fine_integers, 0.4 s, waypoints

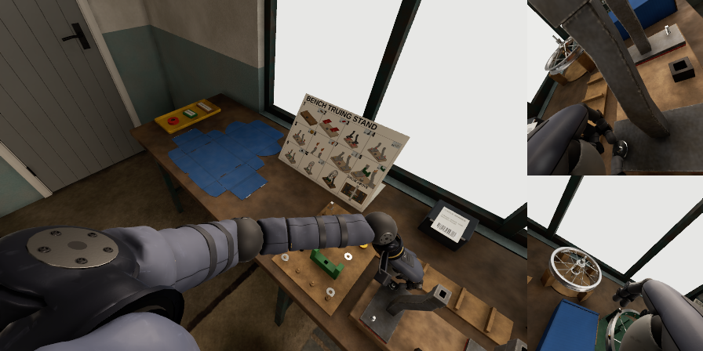R 305 -521 325, 19 -8 -98, 89 -41 21, 85, tips 15 -3 124, 23 97 125, 6 97 125, -10 40 66, -22 39 59. L 507 -117 52, -1 0 -100, -23 97 0, 8, tips 17 -30 107, 18 -62 108, 6 -44 67, -10 -42 60, -22 -40 54. Base. Head 34 45. Camera 117 45 707, 58 39 -71, 56 -83 0
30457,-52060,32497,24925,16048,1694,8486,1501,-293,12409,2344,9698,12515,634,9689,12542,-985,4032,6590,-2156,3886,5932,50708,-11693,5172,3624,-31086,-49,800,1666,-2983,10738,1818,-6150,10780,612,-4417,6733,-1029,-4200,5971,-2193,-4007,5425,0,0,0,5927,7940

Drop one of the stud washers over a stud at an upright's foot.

30449,-52043,32504,24924,16047,1694,8513,1499,-295,12406,2342,9716,12512,631,9705,12542,-986,4032,6546,-2117,3936,5900,50668,-11742,4315,3629,-31085,-47,0,1659,-3262,10539,1876,-5755,10569,612,-4399,6696,-1039,-4208,5974,-2161,-4003,5431,5,0,5,5927,7940
